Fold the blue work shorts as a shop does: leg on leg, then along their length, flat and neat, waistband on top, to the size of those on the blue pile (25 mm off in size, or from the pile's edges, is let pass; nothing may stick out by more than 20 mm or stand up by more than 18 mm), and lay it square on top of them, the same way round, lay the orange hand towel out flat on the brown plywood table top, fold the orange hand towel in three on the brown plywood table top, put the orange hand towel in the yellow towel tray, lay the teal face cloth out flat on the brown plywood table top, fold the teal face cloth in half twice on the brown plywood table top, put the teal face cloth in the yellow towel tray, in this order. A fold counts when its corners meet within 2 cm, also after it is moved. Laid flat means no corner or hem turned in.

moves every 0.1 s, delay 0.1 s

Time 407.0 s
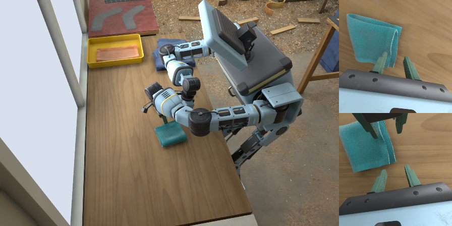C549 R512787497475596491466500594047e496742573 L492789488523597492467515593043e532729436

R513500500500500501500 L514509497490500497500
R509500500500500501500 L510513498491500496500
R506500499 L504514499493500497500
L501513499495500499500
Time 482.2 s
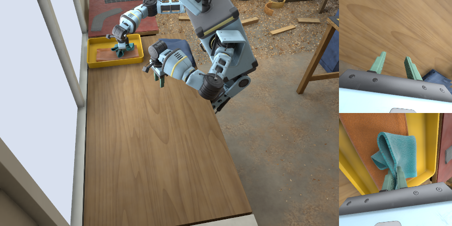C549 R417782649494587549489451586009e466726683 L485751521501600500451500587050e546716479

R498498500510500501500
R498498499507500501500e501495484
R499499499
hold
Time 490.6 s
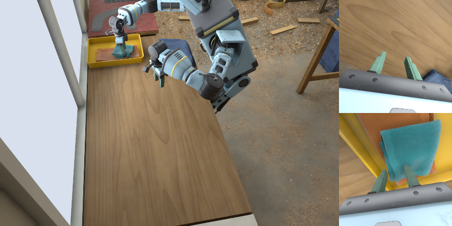C549 R420782641509600501501499600044e467726696 L485751521500600500451500587050e546716479

R509488500499500509500
R511490499500500509500
R512492499500500509500
R512493499500500509500
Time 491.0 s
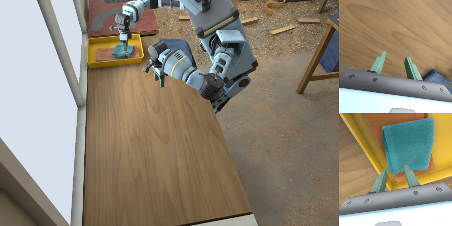C549 R424777641495600500501500600044e469723704 L485751521500600500451500587050e546716479

R513494500500500509500
R511497500500500508500
R508499500500500506500
R504499500
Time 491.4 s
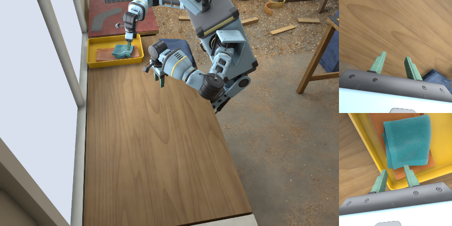C549 R428775641482598500501500600044e471722710 L485750521500600500451500587050e546716479

hold
hold
hold
R498499505498500499500
R496498510495501499500
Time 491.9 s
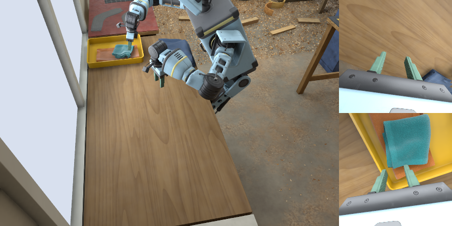C549 R429775641481598500501500600044e471722711 L485751521500600500451500587050e546716479

R493497516491502498500
R492497520489501497500
R491497523488501496500
R491498522488501496500e514503525
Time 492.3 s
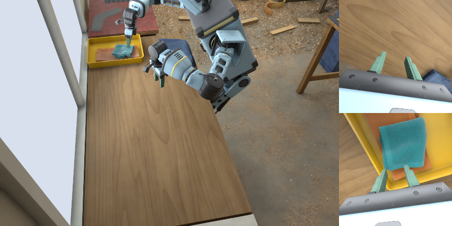C549 R426774647484598489503512599044e475723719 L485751521500600500451500587050e546716479

R491500522487501495500
R491500522486500495500
R491501522485500496500
R491502522485500496500
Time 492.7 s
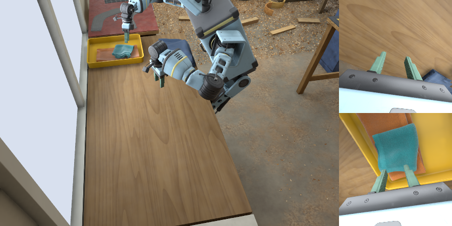C549 R423774657491595469505531595044e481726729 L485751521500600500451500587050e546717479

R492504520486500496500
R493506519486500497500
R494510518486501499500
R496515517488501501500
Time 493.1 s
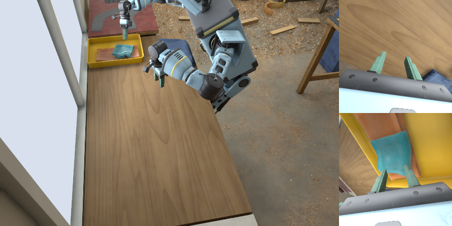C549 R419775666496586449507551586044e486731735 L485751521500600500451500587050e546717479

R497515513490501501500
R498512508493501501500
R498507504
hold
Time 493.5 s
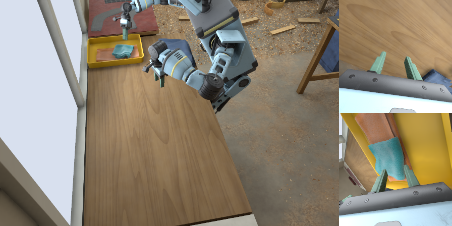C549 R418781672494577437508563577044e491736739 L485750521500600500451500587050e546717479

hold
R501500500
hold
R500500500
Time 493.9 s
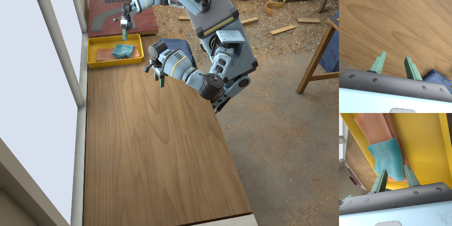C549 R418782672494577437507564577044e491736739 L485751521500600500451500587050e546717479

R500502498499500500500
R500504496
R500507495
R500508493
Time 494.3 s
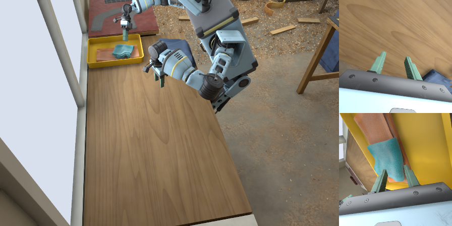C549 R418783671494576436507564576044e491736739 L485751521500600500451500587050e546717479

R500509492
R500509493
R500509493
R500509493
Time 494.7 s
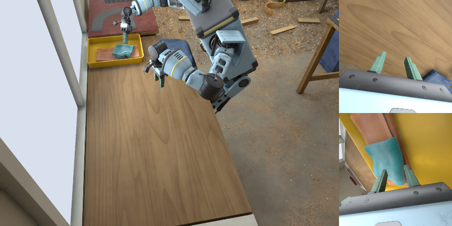C549 R418787668494577436507564576044e490738738 L485751521500600500451500587050e546717479

R500507494
R500505496
R500503498
hold
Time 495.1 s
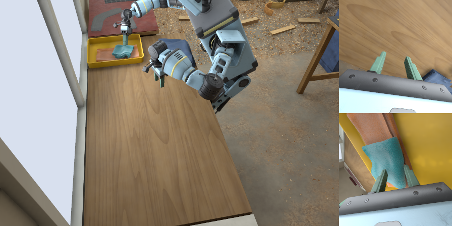C549 R418790665494577436507564576044e489740736 L485751521500600500451500587050e546717479

hold
hold
R500500499500500500496
R500500497500500500488
hold
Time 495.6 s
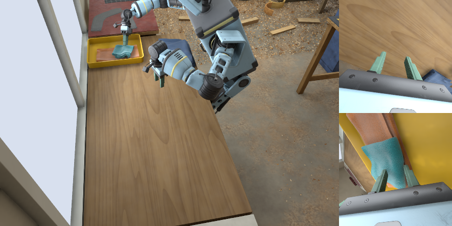C549 R418790665494577436508564576040e489740736 L485751521500600500451500587050e546717479

R500500497500500500490
R500500497
R500500497500500500490
R501500498
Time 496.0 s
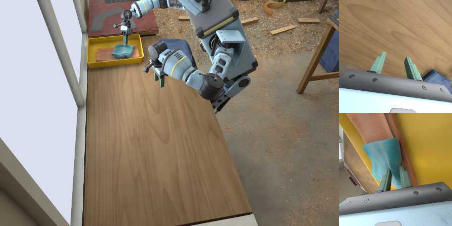C549 R418790664494577436507564576022e489740736 L485751521500600500451500587050e546717479

R501500498
hold
hold
R500500500499500500493
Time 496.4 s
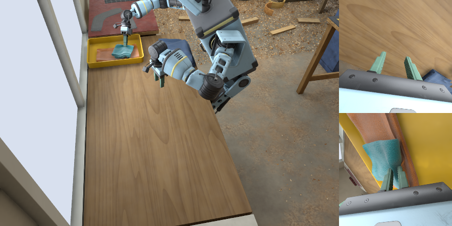C549 R418790663494577436508564576014e488740736 L485751521500600500451500587050e546717479

R500500500500500500493
R500500500500500500495
R500500499500500500495
R500500500500500500495
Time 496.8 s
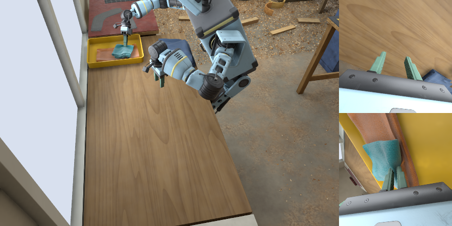C549 R418790663494576436508565576010e488740736 L485751521500600500451500587050e546717479

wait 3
R500500502
R500500504e500496501
R500500507
R500499508
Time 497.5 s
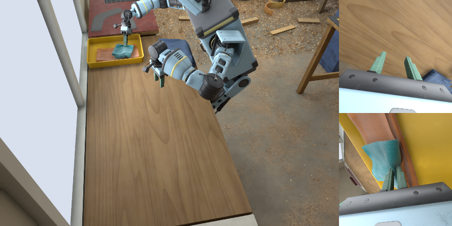C549 R418790664494576436508565576010e489739736 L485750521500600500451500587050e546716479

R500499508501500499500
R500497508
R500496508501499500500
R500495507502499500500
